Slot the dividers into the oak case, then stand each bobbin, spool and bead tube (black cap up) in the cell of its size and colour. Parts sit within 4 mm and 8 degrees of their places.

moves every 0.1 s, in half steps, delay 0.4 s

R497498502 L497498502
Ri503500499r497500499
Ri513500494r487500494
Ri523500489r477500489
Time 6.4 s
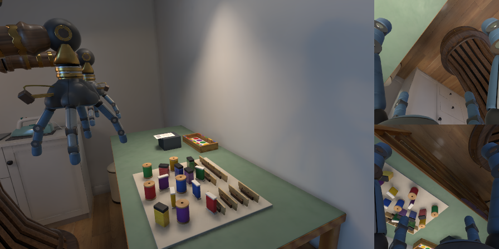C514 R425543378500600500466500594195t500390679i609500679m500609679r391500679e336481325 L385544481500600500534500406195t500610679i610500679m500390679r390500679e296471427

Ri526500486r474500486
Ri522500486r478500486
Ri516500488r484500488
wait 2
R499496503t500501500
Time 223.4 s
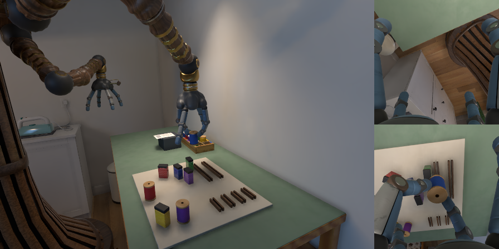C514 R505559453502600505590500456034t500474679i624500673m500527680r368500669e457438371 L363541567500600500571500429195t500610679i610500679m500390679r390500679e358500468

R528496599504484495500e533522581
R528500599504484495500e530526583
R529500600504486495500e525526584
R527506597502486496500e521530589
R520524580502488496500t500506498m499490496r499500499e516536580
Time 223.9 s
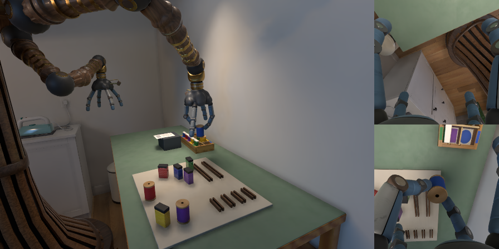C514 R514559484503600508596499471034t500474679i624500673m500527680r368500669e470444396 L363541567500600500571500429195t500610679i610500679m500390679r390500679e358501468

R514542558502490496500
R507544529
R502534506
R498520497
hold
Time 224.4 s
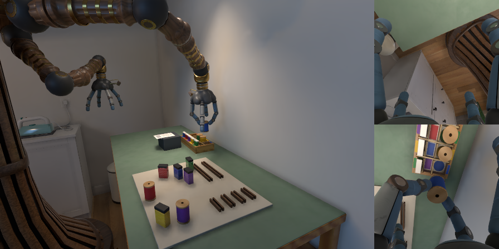C514 R522562507504599510599498483034t500474679i624500673m500527680r368500669e475450415 L363541567500600500571500429195t500610679i610500679m500390679r390500679e358501468

hold
hold
R496514500502500499500
R496530500
R497536499e498528516
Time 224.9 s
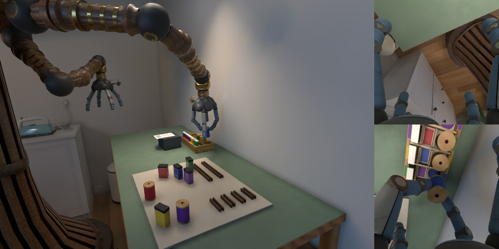C514 R523571511505599511599497486034t500474679i624500673m500527680r371500671e475456419 L363540567500600500571500429195t500610679i610500679m500390679r390500679e358501468

R497532499e498522516
R496520498e498516508
R495508496
R494504494
R494504494
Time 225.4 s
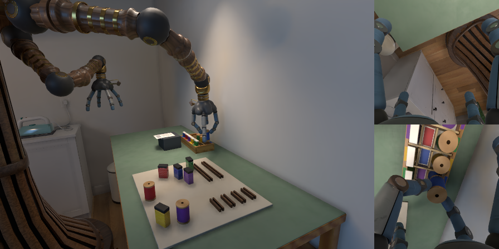C514 R523577511505599512599497486034t500474679i624500673m500527680r371500671e474461421 L363541567500600500571500429195t500610679i610500679m500390679r390500679e358501468

R497504499498500501500
R499504506495500503500
R500508512489500505500
R500512512484500505500
R501516509486500504500
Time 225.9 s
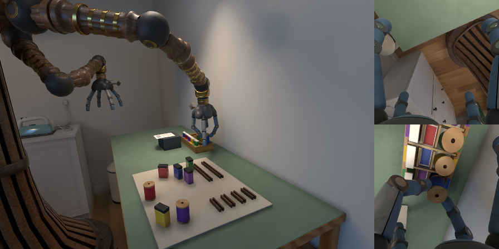C514 R522580510505599512599496486034t500474679i624500673m500527680r371500671e474462420 L363540567500600500571500429195t500610679i610500679m500390679r390500679e358501468

R500516504492500503500
R498512501496500500500
R497508499
hold
Rm501490495
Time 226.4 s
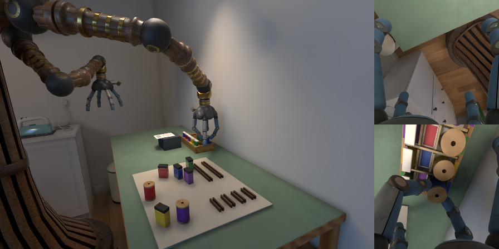C514 R523584512501600502599499486034t500474679i624500673m500527680r371500671e474465431 L363541567500600500571500429195t500610679i610500679m500390679r390500679e358501468

hold
hold
Rt500503498m500495498r498500498
R497494499t500501500m499500500r499500500
Rt500499500m499501500r499500500
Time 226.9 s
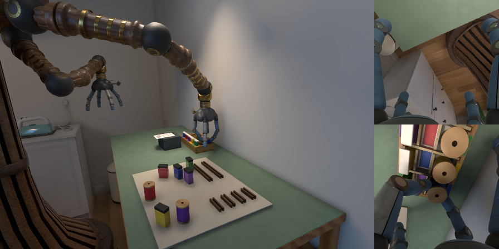C514 R523586512500600500599500486034t500474679i624500673m500527680r371500671e474466433 L363541567500600500571500429195t500610679i610500679m500390679r390500679e358501468

R498490501t500499500m499502500
R498478501t500498500m500502500e503490508
R497464499t500497500m500503500e504480500
R496450498t500494499i509500495m500506499r492500495e505474490
R495442492500498500500i515500490m500505499r493500495e505470482
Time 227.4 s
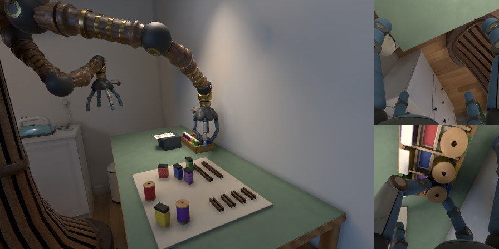C514 R523586512500600500599500486036t500472680i624500673m500528680r371500671e474466433 L363541567500600500571500429195t500610679i610500679m500390679r390500679e358501468

R489444462501490502500t500497499i517500489m500503499r487500490e503464457
R482454431501482502500i513500491m500501500r490500492
R478470407500478500500i508500494r491500492
R475486399498476501500i504500497r494500494
R476496396498474501500e483486418
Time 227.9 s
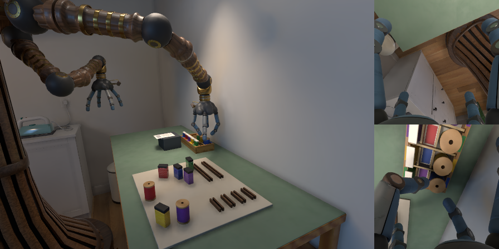C514 R523574510501600500599499487048t500466679i634500667m500534679r366500668e475456426 L363541567500600500571500429195t500610679i610500679m500390679r390500679e358501468

R474498398498474501500r497500498e480484420
R474498398498474501500i502500498e475486421
R474498398501474502500e471490421
R476498396501474502500e466488422 Le502500499
R475498395498474501500i503500497e464490426
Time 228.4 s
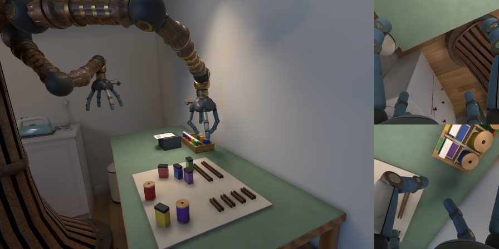C514 R518570487501600500600499508048t500466679i644500659m500534679r356500659e472451406 L363540567500600500571500429195t500610679i610500679m500390679r390500679e358501468

R474498398498474501500e462488430 Le503502501
R477496398500474500500e462482434
R474500398498474501500 Le503504501
R477494398498474501500
R476496396500474500500
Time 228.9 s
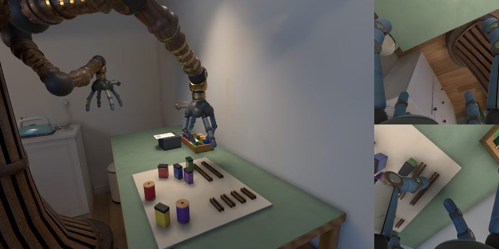C514 R512570458500600501594499533048t500466679i644500660m500534679r354500658e463446382 L362541567500600500571500429195t500610679i610500679m500390679r390500679e358500468

R473500396500474500500
R476498396500474500500
R474498398498474501500e449486450
R474498398498474501500e452484455 Le499500498
R475496399500474500500e447488455
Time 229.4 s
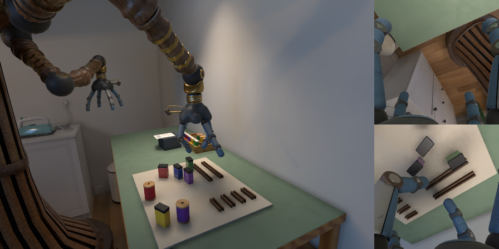C514 R506570430500600501583499556048t500466679i644500660m500534679r354500658e451440362 L363541567500600500571500429195t500610679i610500679m500390679r390500679e358501468

R476496396500476500500e447490458
R473500396500476500500e446494461
R477500398499474498500e453494468
R477506401497474499500e468482480
R478522414498478501500e490482495
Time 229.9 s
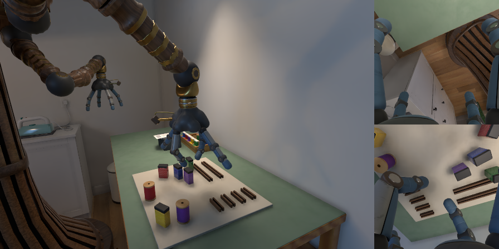C514 R500569398500600501564499577048t500466679i644500660m500534679r354500658e432435345 L363541567500600500571500429195t500610679i610500679m500390679r390500679e358501468

R484536434500484500500e500500500
R491540463500492500500e507520503
R495534489e509530503
R497522502
hold
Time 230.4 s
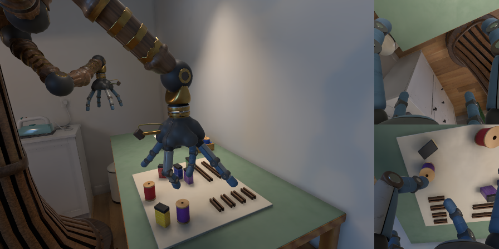C514 R494572374500600501546499589048t500466679i644500660m500534679r354500658e424432340 L362540567500600500571500429195t500610679i610500679m500390679r390500679e358501468

hold
R496496500499498498500
hold
hold
R500508500
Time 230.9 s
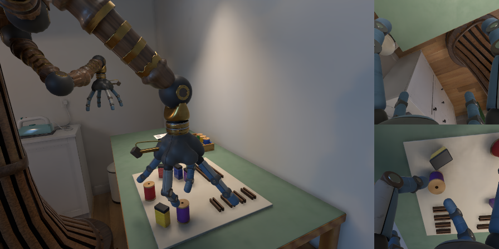C514 R494580369500600501543499590048t500466679i644500660m500534679r354500658e425436340 L363541567500600500571500429195t500610679i610500679m500390679r390500679e358501468

R500518500
R498524501
R496524500
R497522499
R497518499
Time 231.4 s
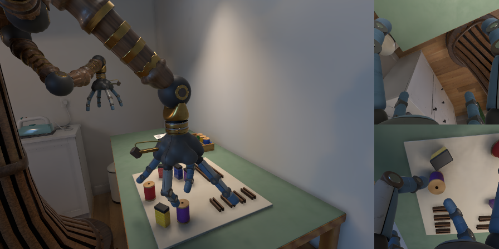C514 R494581369500600500542499591048t500466679i644500660m500534679r354500658e425438340 L362541567500600500571500429195t500610679i610500679m500390679r390500679e358501468

hold
R497500499
hold
hold
Rt500502500i502500498m500497500
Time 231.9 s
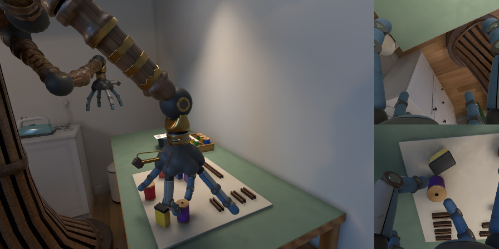C514 R494588369500600501542499591048t500466679i644500660m500534679r354500658e426442341 L363541567500600500571500429195t500610679i610500679m500390679r390500679e358501468

Rt500505500m500495500
Rm500495500
Rt500505500m500495500
Rt500505500m500495500
Rt500505500m500495500
Rt500500499m500498499
Rt500503498i502500498m500494497r501500501
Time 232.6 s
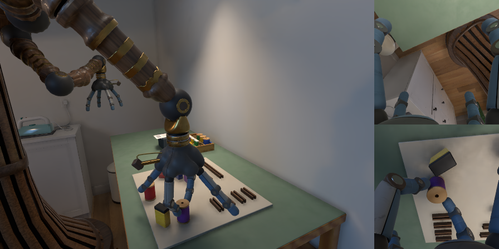C514 R494588369500600500542500591039t500470679i643500660m500530679r354500658e426442341 L363541567500600500571500429195t500610679i610500679m500390679r390500679e358501468

R498496501t500504497i498500502m500492496r505500505
R498480501t500505498i495500504m500493497r508500507e507486503
R497464499i494500505r509500507
R496450500i495500504r507500506
R496440500i495500503r505500504
R496438500i497500502r506500504e494460499
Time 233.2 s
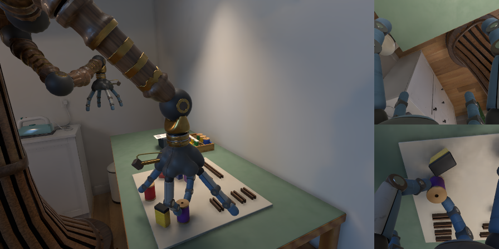C514 R494588369500600500542499591034t500472679i642500661m500527679r355500659e426442341 L363541567500600500571500429195t500610679i610500679m500390679r390500679e358501468

R498440501r503500502e500454504
R499438506i495500503r501500500e503452508
R500438514r502500501e504454509
R503448546500502500500r504500502e515464516
R504462581503504501500i495500503r506500503e531476525
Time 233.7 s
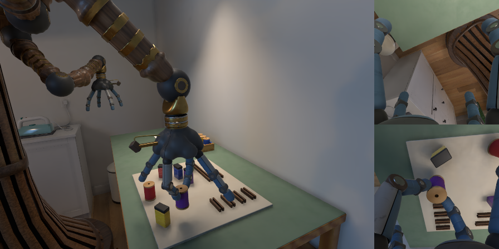C514 R494573369501600500542500591034t500473679i634500668m500527679r368500669e424428340 L362540567500600500571500429195t500610679i610500679m500390679r390500679e358501468

R508478602503504501500
R509488606502504499500i496500502r505500503
R507496607502504499500
R507498607504504500500e553508542
R507498607504504500500
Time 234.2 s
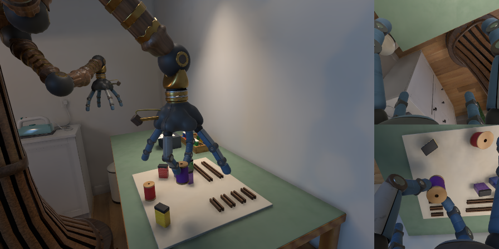C514 R495560382501600501544499590034t500473679i628500671m500527679r373500671e429417346 L362541567500600500571500429195t500610679i610500679m500390679r390500679e358501468

R507496607
R507498607502504499500e553514549
R507498607503504498500e555516555
R507498607503504498500e550514556
R507498607504504500500e548518557
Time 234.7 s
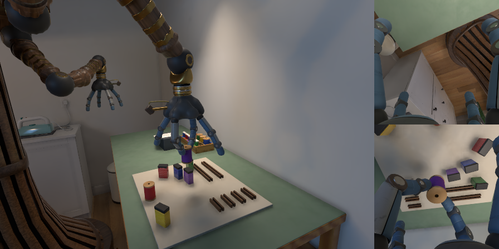C514 R498559412501600503548497588034t500473679i624500673m500527679r377500673e443418357 L363541567500600500571500429195t500610679i610500679m500390679r390500679e358501468

R507496607
R509496606503502498500
R509498606503504498500e544524564
R506498606503504498500e543522570
R507496607503504498500e540520574
